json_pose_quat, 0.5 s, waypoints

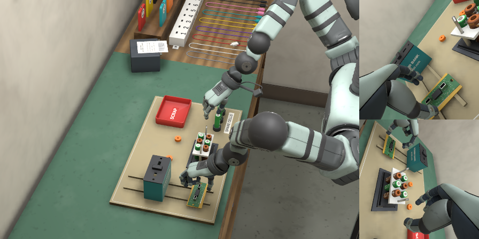R 466 -73 988, 14 -13 -98, 68 73 0, 19, tips 13 18 105, 13 64 106, 5 36 63, -8 34 55. L 462 175 919, 3 0 -100, -100 4 -3, 55, tips 12 -5 105, 20 -72 105, 5 -72 105, -9 -35 49. Base. Camera 265 1357 2236, 16 -73 -66, -97 -23 2
{"right": {"position": [0.466, -0.073, 0.988], "rotation": [0.090, 0.364, 0.926, -0.037], "gripper": 0.019, "thumb": [0.013, 0.018, 0.105], "index": [0.013, 0.064, 0.106], "middle": [0.005, 0.036, 0.063], "ring": [-0.008, 0.034, 0.055]}, "left": {"position": [0.462, 0.175, 0.919], "rotation": [0.009, -0.692, 0.721, -0.010], "gripper": 0.055, "thumb": [0.012, -0.005, 0.105], "index": [0.020, -0.072, 0.105], "middle": [0.005, -0.072, 0.105], "ring": [-0.009, -0.035, 0.049]}, "base": [0.000, 0.000, 0.000]}

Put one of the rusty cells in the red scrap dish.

{"right": {"position": [0.468, -0.023, 0.967], "rotation": [0.121, 0.383, 0.915, -0.048], "gripper": 0.012, "thumb": [0.013, 0.024, 0.103], "index": [0.013, 0.053, 0.104], "middle": [0.005, 0.036, 0.061], "ring": [-0.008, 0.034, 0.054]}, "left": {"position": [0.464, 0.190, 0.972], "rotation": [0.003, -0.445, 0.896, -0.004], "gripper": 0.060, "thumb": [0.012, -0.003, 0.105], "index": [0.020, -0.075, 0.105], "middle": [0.005, -0.075, 0.105], "ring": [-0.009, -0.034, 0.055]}}
